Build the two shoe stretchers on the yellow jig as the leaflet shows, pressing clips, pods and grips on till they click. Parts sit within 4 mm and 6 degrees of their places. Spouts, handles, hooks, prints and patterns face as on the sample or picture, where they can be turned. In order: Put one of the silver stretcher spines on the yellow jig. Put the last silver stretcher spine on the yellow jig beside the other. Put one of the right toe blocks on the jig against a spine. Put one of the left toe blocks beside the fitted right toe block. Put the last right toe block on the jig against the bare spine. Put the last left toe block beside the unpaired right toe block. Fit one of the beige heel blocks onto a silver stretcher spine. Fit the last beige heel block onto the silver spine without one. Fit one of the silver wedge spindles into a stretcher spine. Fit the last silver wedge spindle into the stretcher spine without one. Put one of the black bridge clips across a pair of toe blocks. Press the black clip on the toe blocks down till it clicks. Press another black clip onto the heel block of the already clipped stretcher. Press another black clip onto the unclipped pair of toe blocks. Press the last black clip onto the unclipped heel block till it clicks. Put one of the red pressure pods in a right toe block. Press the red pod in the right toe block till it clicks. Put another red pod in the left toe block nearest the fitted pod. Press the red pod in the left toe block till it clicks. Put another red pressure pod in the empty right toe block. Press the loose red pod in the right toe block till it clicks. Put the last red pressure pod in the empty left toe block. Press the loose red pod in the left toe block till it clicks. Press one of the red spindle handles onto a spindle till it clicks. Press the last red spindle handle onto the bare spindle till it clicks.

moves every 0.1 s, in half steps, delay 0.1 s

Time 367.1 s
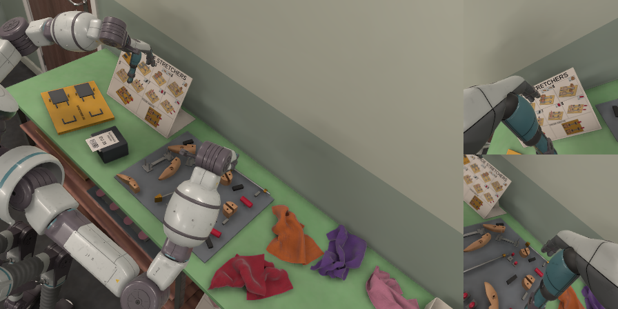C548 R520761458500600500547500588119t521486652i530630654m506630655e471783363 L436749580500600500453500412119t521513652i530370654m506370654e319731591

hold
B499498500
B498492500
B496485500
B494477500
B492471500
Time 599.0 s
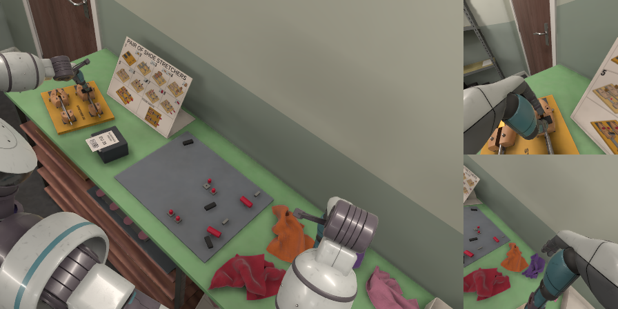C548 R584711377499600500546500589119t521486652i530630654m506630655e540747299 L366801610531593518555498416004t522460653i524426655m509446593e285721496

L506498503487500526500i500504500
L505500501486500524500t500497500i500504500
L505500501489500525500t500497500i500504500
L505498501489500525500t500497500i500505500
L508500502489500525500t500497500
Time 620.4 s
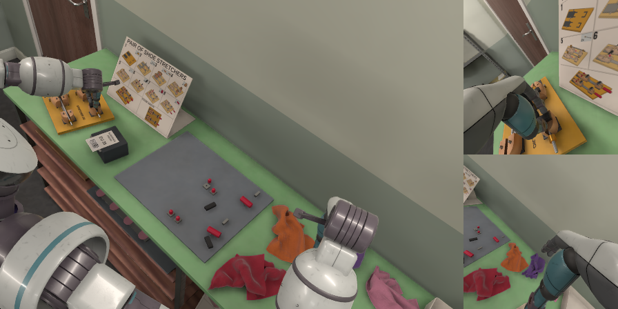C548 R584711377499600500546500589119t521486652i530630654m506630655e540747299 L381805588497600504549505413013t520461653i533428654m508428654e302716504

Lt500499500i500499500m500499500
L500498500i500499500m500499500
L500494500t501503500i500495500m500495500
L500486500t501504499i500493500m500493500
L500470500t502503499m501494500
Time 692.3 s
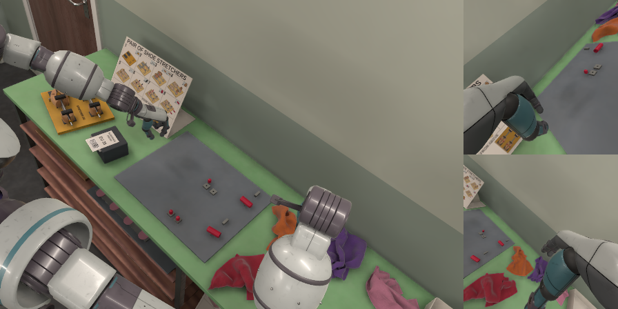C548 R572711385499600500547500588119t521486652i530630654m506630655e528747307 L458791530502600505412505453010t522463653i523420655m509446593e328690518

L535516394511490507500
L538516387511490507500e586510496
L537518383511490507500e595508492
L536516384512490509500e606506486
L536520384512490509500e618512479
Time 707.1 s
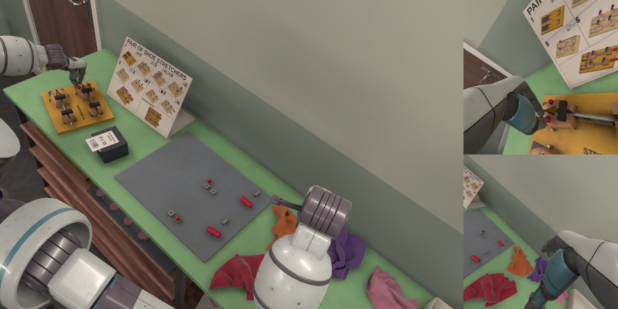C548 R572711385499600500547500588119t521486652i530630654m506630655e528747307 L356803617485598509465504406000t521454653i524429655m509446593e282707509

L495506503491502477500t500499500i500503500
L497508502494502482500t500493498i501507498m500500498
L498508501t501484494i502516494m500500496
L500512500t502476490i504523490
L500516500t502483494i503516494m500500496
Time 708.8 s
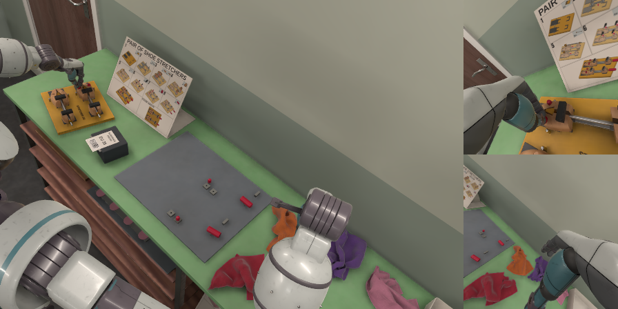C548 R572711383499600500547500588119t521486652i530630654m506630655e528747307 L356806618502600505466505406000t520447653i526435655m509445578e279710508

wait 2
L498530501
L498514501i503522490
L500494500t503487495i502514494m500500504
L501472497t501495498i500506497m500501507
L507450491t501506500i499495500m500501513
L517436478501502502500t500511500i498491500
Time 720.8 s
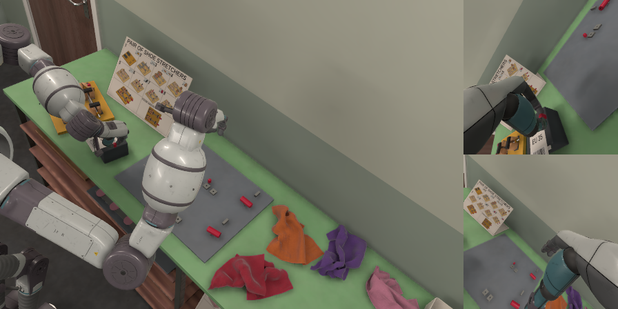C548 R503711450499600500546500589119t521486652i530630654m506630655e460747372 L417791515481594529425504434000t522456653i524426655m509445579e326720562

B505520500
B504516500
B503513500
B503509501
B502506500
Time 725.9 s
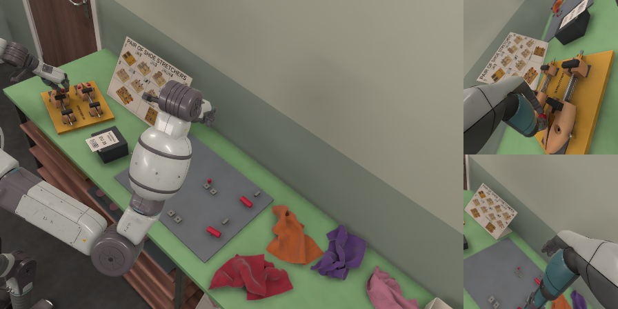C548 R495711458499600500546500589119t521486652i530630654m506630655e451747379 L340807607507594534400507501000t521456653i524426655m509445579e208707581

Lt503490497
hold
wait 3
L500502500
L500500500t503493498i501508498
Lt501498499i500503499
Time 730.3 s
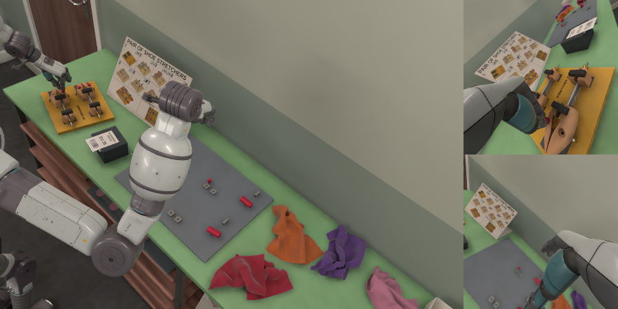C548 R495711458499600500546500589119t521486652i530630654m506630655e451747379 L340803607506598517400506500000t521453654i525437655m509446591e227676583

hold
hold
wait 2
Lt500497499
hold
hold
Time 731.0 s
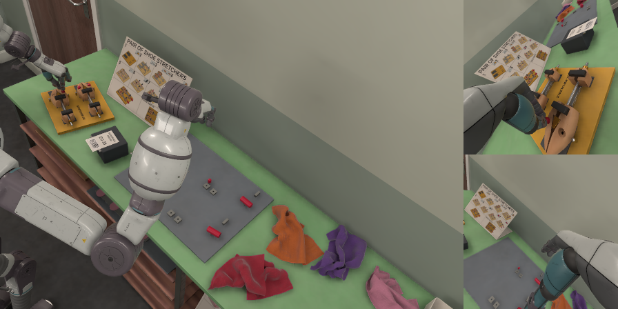C548 R495711458499600500546500589119t521486652i530630654m506630655e451747379 L340803607506598517400506500000t521454654i525437654m509446592e227676583

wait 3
Lm500500499
Li500498501
hold
hold
Lt500496499i501500500
Lt500496498m500500498
Li500501499m500500497
Lt500497499i500500499
hold
Lt500496499m500500499
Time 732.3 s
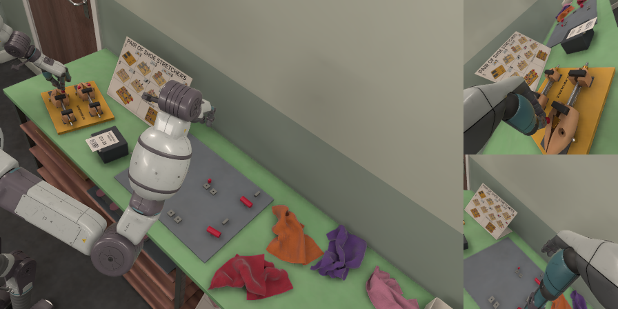C548 R495711458499600500546500589119t521486652i530630654m506630655e451747379 L340803607506598517400506500000t521454653i526438654m509446588e227676583

Li500498500
hold
Lt500496499
Li500498500
Lt500497499m500500501
hold
Li500497501
hold
Li500498500
Lt500496499m500500499
L501500502496492500500t501493498i501504498m500500498
L502500503491482501500t500497499i499498500m500500497
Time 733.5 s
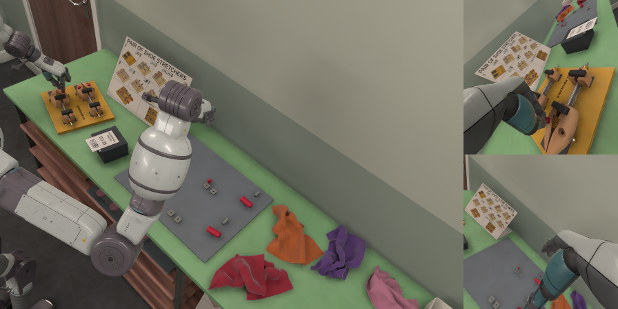C548 R495711458499600500546500589119t521486652i530630654m506630655e451747379 L340803607506598517400506500000t521453653i527437655m509446588e227676583

L500502504488476500500i499498500m500500498
L500500504489474497500i499497500m499500500
L501500506489474497500m500500501
L501502506490474499500
L503504505490474499500
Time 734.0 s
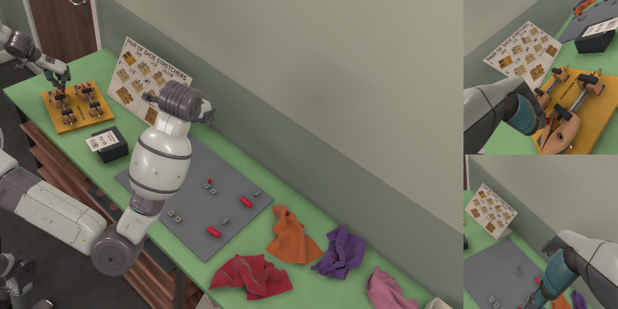C548 R495711458499600500546500589119t521486652i530630654m506630655e451747379 L340803608504600508402506480000t520453653i526438654m508446586e219687583

L502508503489474497500t500497499
L502510503492482498500
L501510502
L500512500500498500500i501497500m500500499
L499516498t501495499i501499500
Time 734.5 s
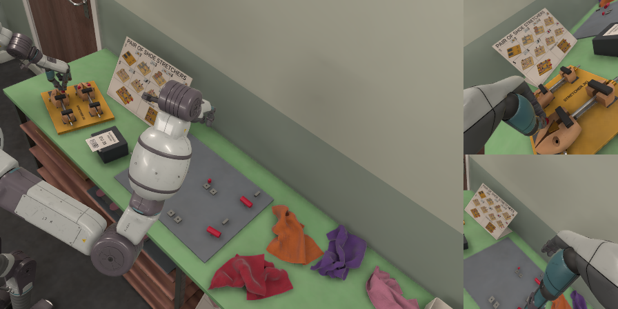C548 R495711458499600500546500589119t521486652i530630654m506630655e451747379 L341805608504600501407504463000t520454653i526438654m509446587e217694583

L499522498t502486495i502508496
L499530498t503477492i502517492m500500498
L499534498t504475491i503519491m500500496
L499542498
L499544498t503477492i499517492m500500496
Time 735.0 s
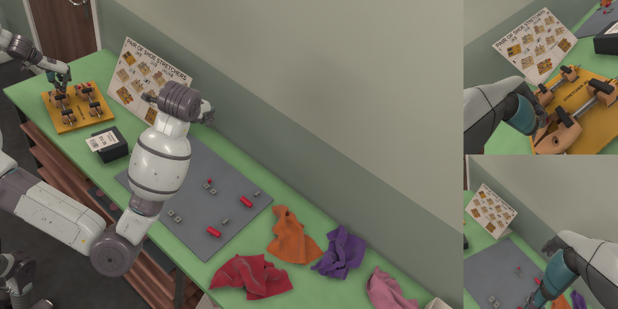C548 R495711457499600500546500589119t521486652i530630654m506630655e451747380 L341806608505600502407505463000t521452652i531440654m509446585e216696584

Lt506476492i504520491m500499497
Lt506477492i504520491
Lt507476492i504521491m500499498
hold
hold
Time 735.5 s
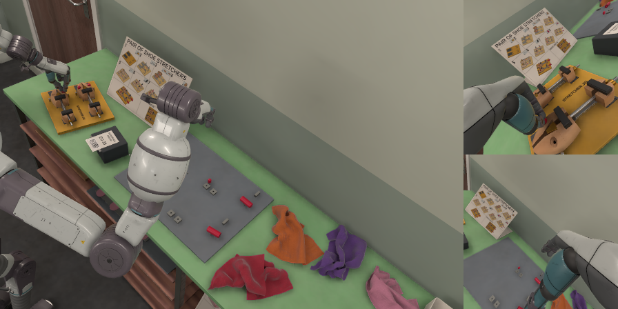C548 R494711457499600500546500589119t521486652i530630654m506630655e451747379 L341806608505600502407505463000t517450652i525438654m509445579e217696584

L496528505
L497512506
L499492505t506486495i502513494m500500503
L499472505t505502499i499493500m500500507
L499452503t504513501i498485500m499501513
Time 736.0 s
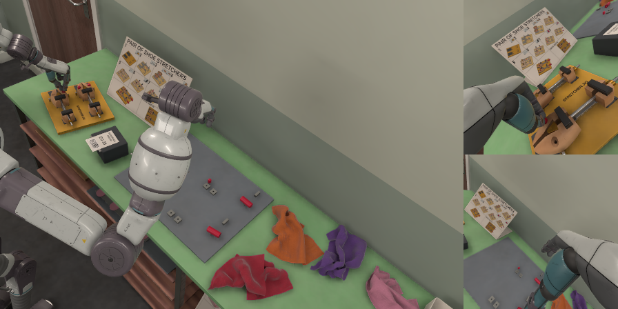C548 R495711457499600500546500589119t521486652i530630654m506630655e451747379 L341806608504600502407504463000t517449652i525437655m509445579e216695584

L499442498t504514501i498485500e481480491
L500446496e482490492
L499458498m500500503e487488494
L501472502
L502478503
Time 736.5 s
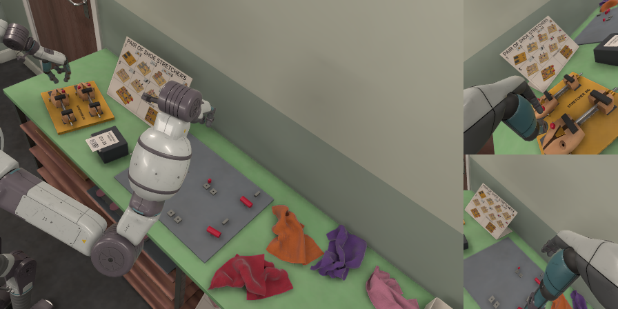C548 R495711457499600500546500589119t521486652i530630654m506630655e451748379 L340793608504600502407504463009t522463653i523421654m508446593e212691582

hold
hold
hold
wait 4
L501502497
hold
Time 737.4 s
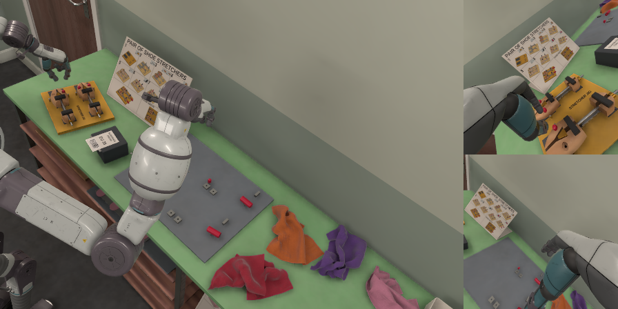C548 R495711458499600500546500589119t521486652i530630654m506630655e451747379 L341791608504600502407504463009t522463653i523421654m508446593e212689581

hold
hold
B500499500
B499496500
B498493500
L502500499 B497489500
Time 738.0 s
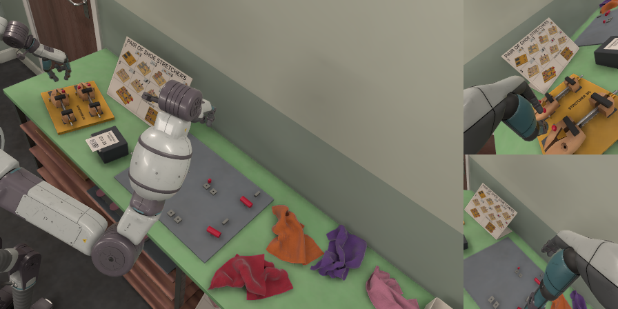C548 R495711457499600500546500589119t521486652i530630654m506630655e452747379 L341791608504600502407504463009t522463653i523421654m508446593e212689581

B496485500
L502500499 B494481500
B493477500
B493474500
B492471500
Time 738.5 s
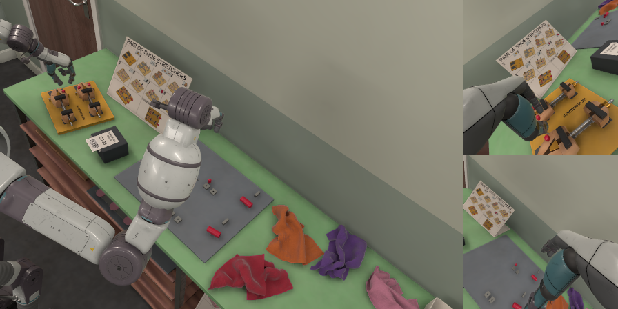C548 R501711452499600500546500589119t521486652i530630654m506630655e458747373 L347791602504600502407504463009t522463653i523421654m508446593e218689575

B491468500
B491466500
B490464500
B490462500
B489460500
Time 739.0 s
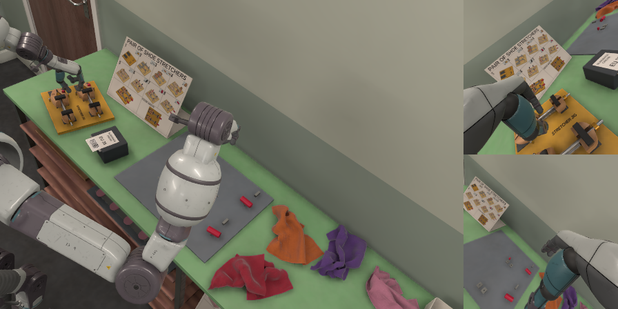C548 R515711439499600500546500589119t521486652i530630654m506630655e470747362 L361791589504600502407504463009t522463653i523421654m508446593e231689564

B489459500
B488459500
B488459500
B489459500
B489459500
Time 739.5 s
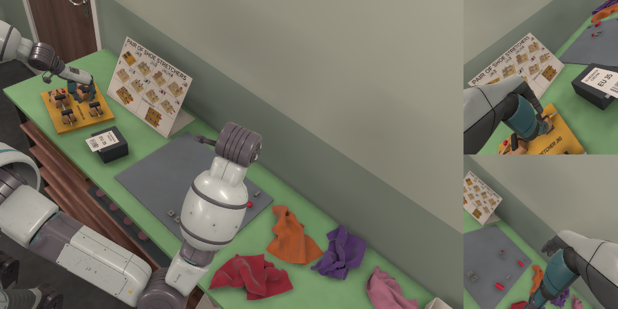C548 R531711424499600500546500589119t521486652i530630654m506630655e486747347 L377791574504600502407504463009t522463653i523421654m508446593e246689549

B489460500
B489461500
B490463500
B490465500
B491467500
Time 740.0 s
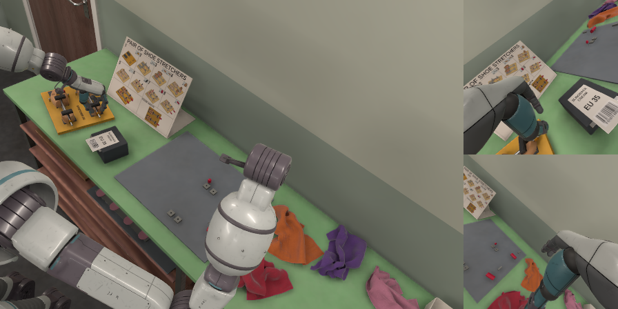C548 R546711410499600500546500589119t521486652i530630654m506630655e501747333 L392791560504600502407504463009t522463653i523421654m508446593e262689535

B492469500
B493473500
B493476500
B494480500
B495483500
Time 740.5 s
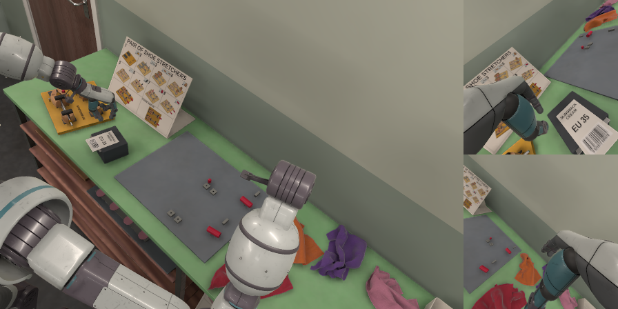C548 R557711400499600500546500589119t521486652i530630654m506630655e513747323 L403791550504600502407504463009t522463653i523421654m508446593e273689524

B497487500
B498491500
B499495500
hold
hold
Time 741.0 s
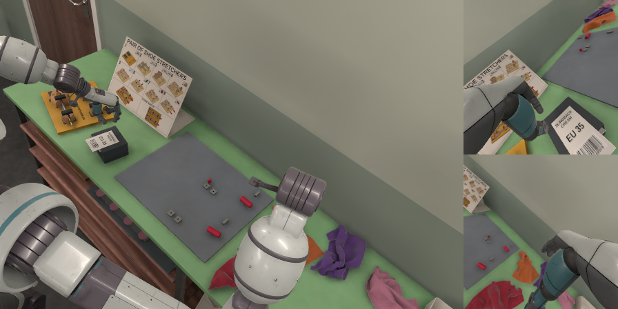C548 R561711396499600500546500589119t521486652i530630654m506630655e517747318 L407791547504600502407504463009t522463653i523421654m508446593e278689520

hold
hold
hold
L511498496t500501500
L523496488
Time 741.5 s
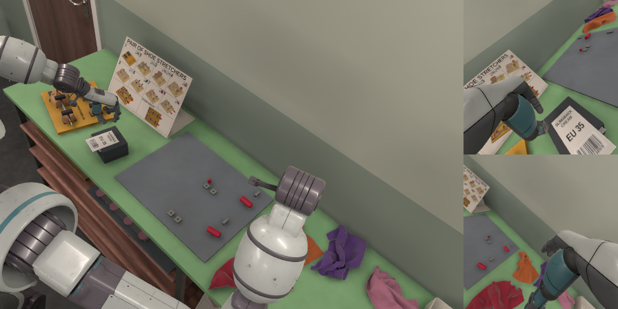C548 R561711396499600500546500589119t521486652i530630654m506630655e517747318 L407791547504600502407504463009t522463653i523421654m508446593e278689520

L540498481503504501500
L556502476504510502500
L574506468506514503500
L587508462508516502500e582500521
L597512456508518502500e596500520
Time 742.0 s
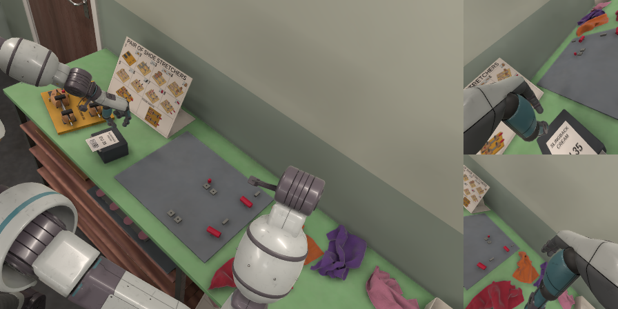C548 R561711396499600500546500589119t521486652i530630654m506630655e517747318 L420791541503600505405504470010t522464653i523421654m508446593e288689523

L602512453510520501500e601500517
L606510451510520501500
L606512451510520501500
L606512451510520501500
L607512453510520501500e607508500
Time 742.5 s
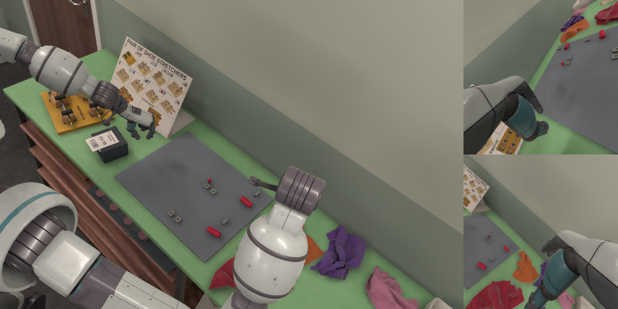C548 R561711396499600500546500589119t521486652i530630654m506630655e517747318 L446794529502599512401504487010t522464653i523421654m508446593e314690527

L606512451512520500500e608508494
L606512451511520498500e609508489
L606512451511520498500
L604514452511520498500
L604512452511520498500
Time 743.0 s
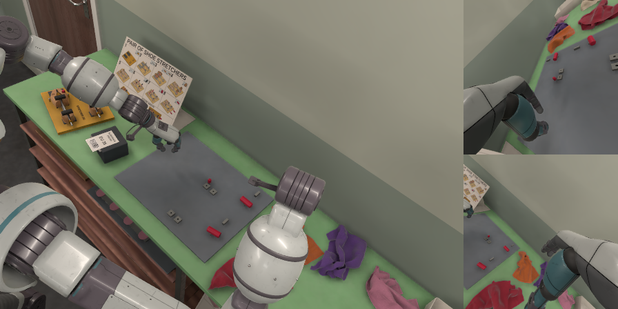C548 R561711396499600500546500589119t521486652i530630654m506630655e517747318 L473798517504598521400503505010t522464653i523421654m508446593e342691525

L604514452511520498500
L604516452510520497500
L602518453510520497500
L597518456510518497500e596516457
L589520459510518497500
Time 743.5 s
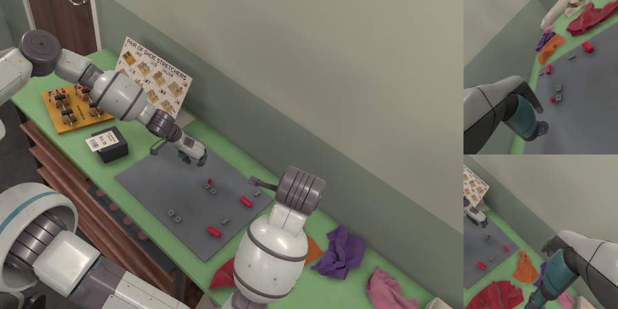C548 R561711396499600500546500589119t521486652i530630654m506630655e517747318 L500801505510596528403503523010t522464653i523421654m508446593e368695517

L573524466508516498500
L555528475505512497500e547542477
L531530489e514558496
L511530498e498550504
L502516503e495526503
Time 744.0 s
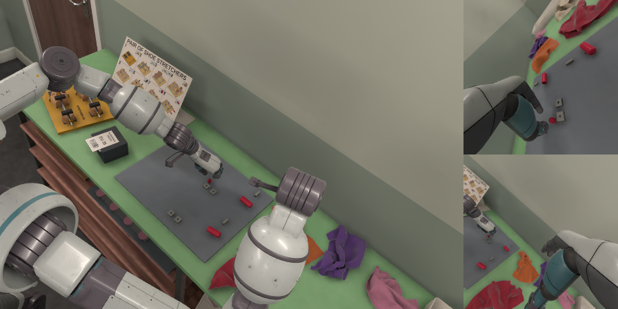C548 R561711396499600500546500589119t521486652i530630654m506630655e517747318 L515808499514594531405503532010t522464653i523421654m508446593e384703509

L500504500502500499500
hold
hold
hold
hold
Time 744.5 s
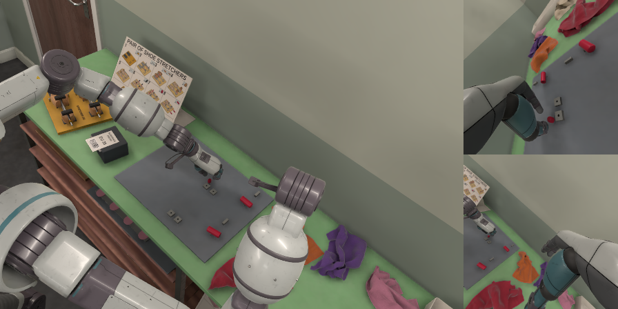C548 R561711396499600500546500589119t521486652i530630654m506630655e517747318 L515810499514594532405503532010t522464653i523421654m508446593e383706509

hold
L499500503
L499498503
hold
hold
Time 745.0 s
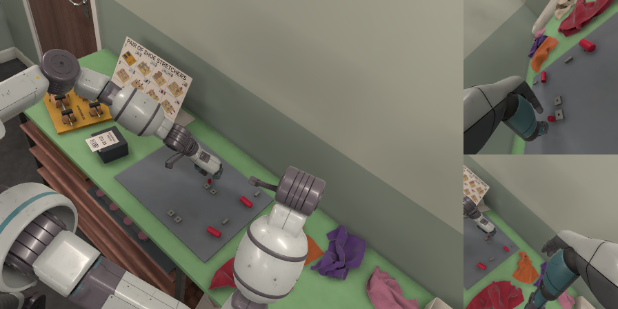C548 R561711396499600500546500589119t521486652i530630654m506630655e517747318 L515809499514594531405504532010t522464653i523421654m508446593e383706509

hold
L500508500500502500500e495514503
L501518497e495528503
L501526497
L503524501
L500522500
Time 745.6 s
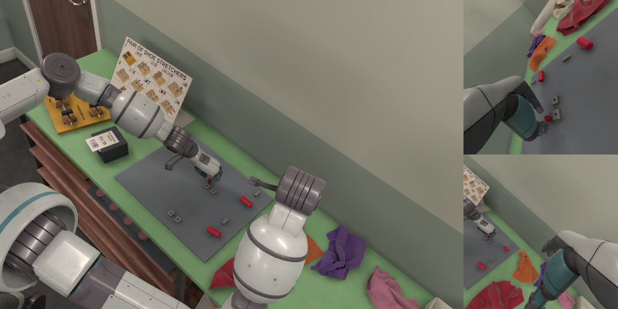C548 R561711396499600500546500589119t521486652i530630654m506630655e517747318 L515813499514594531406504533010t522464653i523421654m508446593e383710510

L499522498t500499500
L500514500
L501510502t500496499i500504499m500500498
Lt499498500i500502500m500500499
Lt500498500
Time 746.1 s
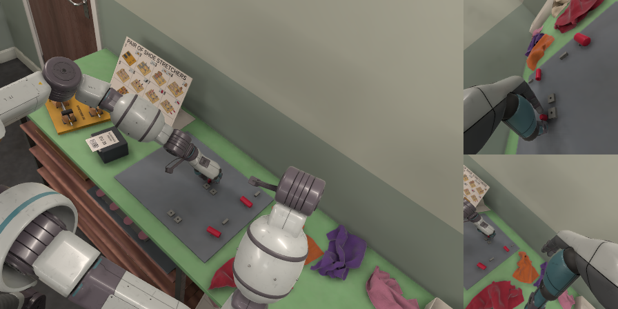C548 R561711396499600500546500589119t521486652i530630654m506630655e517747318 L515817499515594531406504533007t522462652i524423654m508446592e383713509

Lt500495499i500504499m500500498
Lt500500501i500500501m500500501
Lt500498501i500503501
Lt500502500i500499500
Lt500493498i501507498m500500498
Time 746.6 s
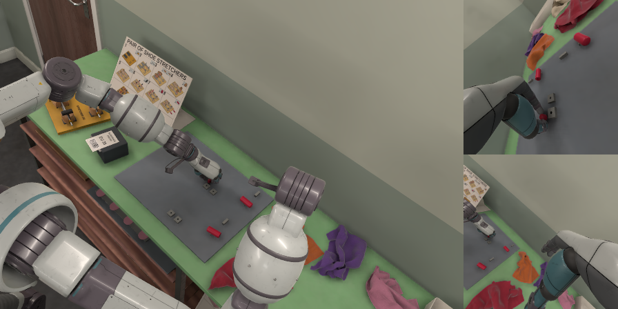C548 R561711396499600500546500589119t521486652i530630654m506630655e517747318 L515817499515594531406504533004t521459653i524424655m508446593e383713509

Lt501488497i502511497m500501496
Lt501487497i502512497
Lm500500496
Lm500500496
L500498500m500500496
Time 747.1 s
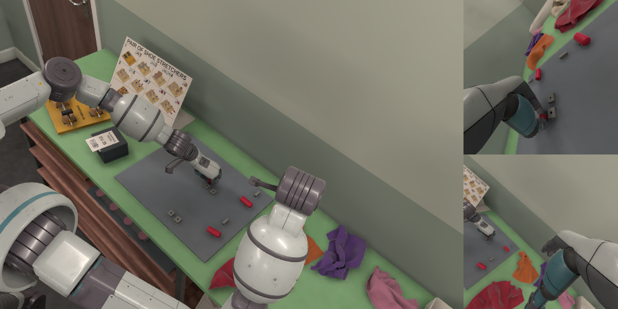C548 R561711396499600500546500589119t521486652i530630654m506630655e517747318 L515817499515594531406504533000t521457653i524427655m508446588e383713509

L500494500m500500496
L500486500
L500478500m500500496
L500470500
L500462500m500500497
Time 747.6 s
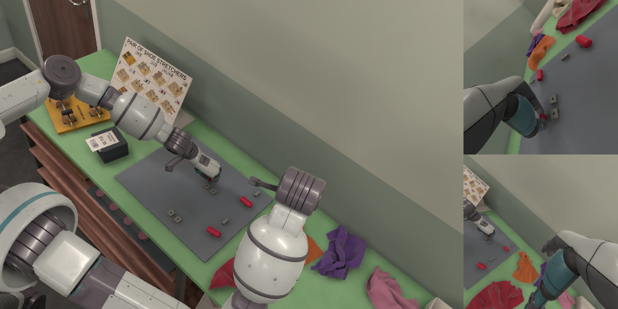C548 R561711396499600500546500589119t521486652i530630654m506630655e517747318 L515814499515594531406504533000t521457653i524427655m509446582e383712509

L499466498m500499498
hold
L500496500m500498498
hold
hold
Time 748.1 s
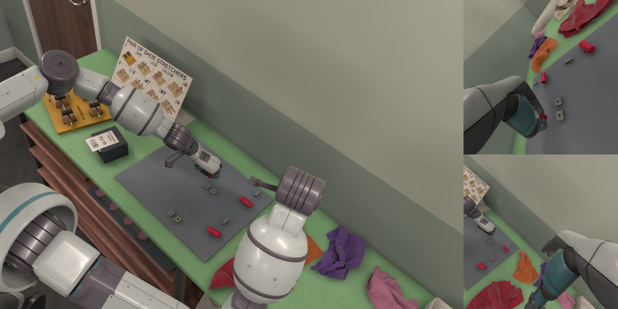C548 R561711396499600500546500589119t521486652i530630654m506630655e517747318 L515809499514594531406503533001t521457653i524427655m509444579e382707510

hold
hold
hold
L502498499
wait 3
L500488500
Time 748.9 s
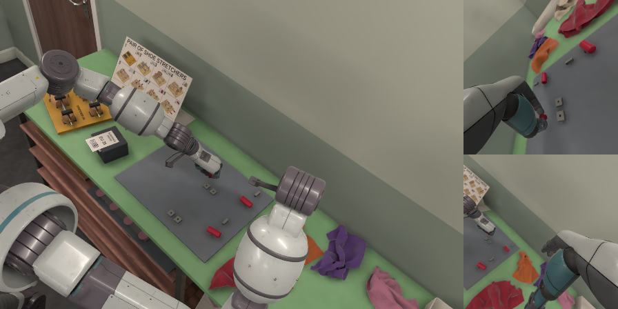C548 R561711396499600500546500589119t521486652i530630654m506630655e517747318 L515808499515594531406503533001t521457653i524427655m509444578e382707510

L498472501
L493454504500494500500
L482448508498490501500
L458448523500486500500
L434456537500484500500
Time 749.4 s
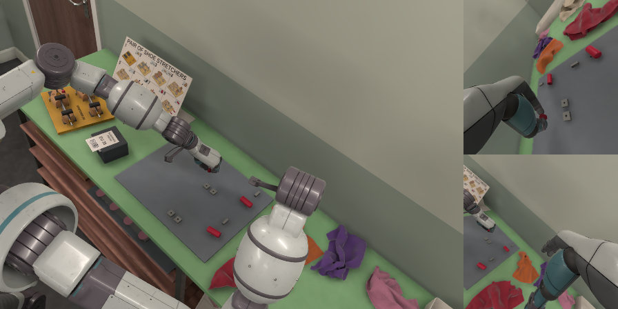C548 R561711396499600500546500589119t521486652i530630654m506630655e517747318 L513799500513594532404504529001t521457653i524427655m509444578e380702511

L413468549500482500500
L404476554498480501500
L401484556498480501500t502490497
L401486556500480500500
L400490555500480500500
